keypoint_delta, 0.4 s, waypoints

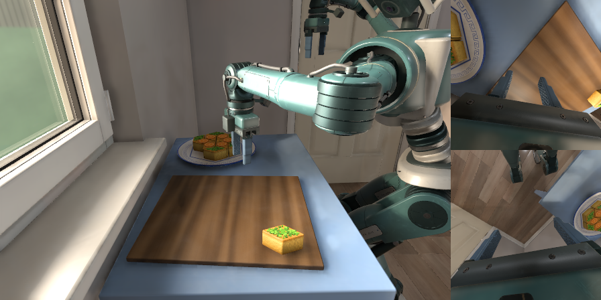R 338 95 1111, 0 100 0, -64 0 -77, 110. L 29 309 675, -1 100 1, 39 1 -92, 54. Base. Camera 1163, -2 40 92, 100 5 0

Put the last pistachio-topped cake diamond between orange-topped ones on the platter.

R500500500 L535501358499499498505501500 B500500500
